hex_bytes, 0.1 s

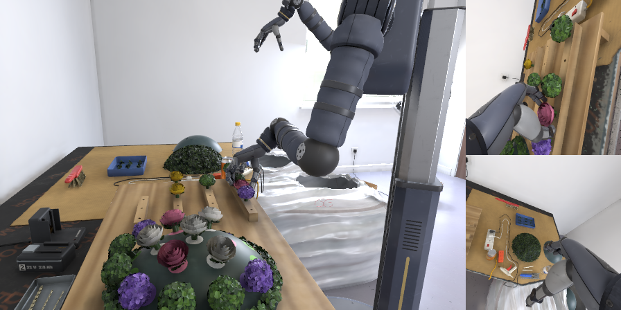R 160 -132 1440, 0 100 0, -93 0 37, 96, tips 15 -12 123, 21 106 124, 4 106 125, -13 107 122, -28 104 102. L 32 336 961, -18 88 -43, 92 0 -40, 52, tips 15 -13 124, 24 -80 126, 6 -80 126, -10 -40 66, -22 -39 60. Base. Camera 471, 0 24 97, 100 -1 0

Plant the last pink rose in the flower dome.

8008008008008008000008008008008008008008008008008008008008008008008037FF8038008008008CF8007ED800800814800800817800800800800800800800800800800
